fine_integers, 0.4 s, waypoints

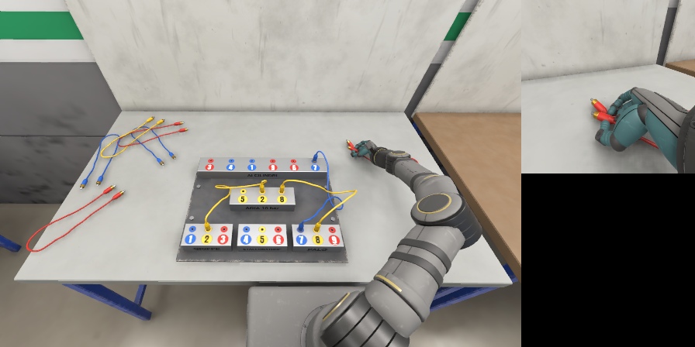R 679 -199 -1, 42 61 -67, 83 -56 1, 4, tips 15 29 89, 15 53 88, 5 37 59. Base. Head 0 50. Camera 16 158 651, 64 0 -77, 0 -100 0
67901,-19884,-68,-22686,-12132,-10116,392,1505,2860,8871,1548,5293,8842,489,3729,5895,0,0,0,8,8731

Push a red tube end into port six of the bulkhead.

67731,-19774,-406,-22598,-12149,-10032,0,1626,3763,8518,1662,4459,8757,536,3734,5581,-1,7,1,-1,8726
